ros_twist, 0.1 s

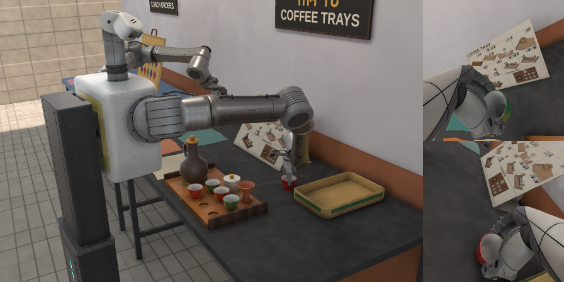R 722 -42 44, 1 -1 -100, 64 77 0, 50, tips 13 13 134, 26 79 136, 7 80 136, -11 47 60. L 593 265 298, 1 0 -100, -95 -30 -1, 49, tips 13 -17 134, 25 -82 135, 7 -83 136, -11 -47 60. Base. Camera -377 -1197 828, 50 79 -36, 84 -55 -4

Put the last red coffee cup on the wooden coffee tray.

right_twist: {linear: {x: 0.000, y: 0.000, z: 0.000}, angular: {x: 0.00, y: 0.00, z: 0.00}}
right_gripper: {position: 0.035}
right_thumb: {thumb_x: 0.000, thumb_y: 0.000, thumb_z: 0.000}
right_index: {index_x: 0.007, index_y: 0.011, index_z: 0.001}
right_middle: {middle_x: 0.000, middle_y: 0.000, middle_z: 0.000}
right_ring: {ring_x: 0.000, ring_y: 0.000, ring_z: 0.000}
left_twist: {linear: {x: -0.057, y: -0.196, z: -0.005}, angular: {x: -0.04, y: 0.05, z: 0.12}}
left_gripper: {position: 0.035}
left_thumb: {thumb_x: 0.000, thumb_y: 0.000, thumb_z: 0.000}
left_index: {index_x: 0.000, index_y: 0.000, index_z: 0.000}
left_middle: {middle_x: 0.000, middle_y: 0.000, middle_z: 0.000}
left_ring: {ring_x: 0.000, ring_y: 0.000, ring_z: 0.000}
cmd_vel: {linear: {x: 0.000, y: 0.000}, angular: {z: 0.00}}
